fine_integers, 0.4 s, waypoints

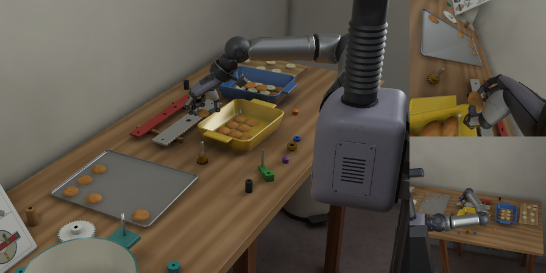R 463 -309 93, 1 0 -100, 91 41 1, 18, tips 13 18 91, 14 59 92, 6 37 56, -8 35 50. Base. Camera 17 1021 822, 27 -83 -49, -95 -30 -3
46347,-30943,9288,17051,26293,32,1770,1341,1757,9089,1423,5918,9182,564,3657,5614,-826,3488,4983,0,0,0

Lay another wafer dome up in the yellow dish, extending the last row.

37351,-37080,8903,16511,26665,11,282,1327,1891,9029,1479,5522,9071,562,3656,5597,-827,3490,4972,-1,1,0
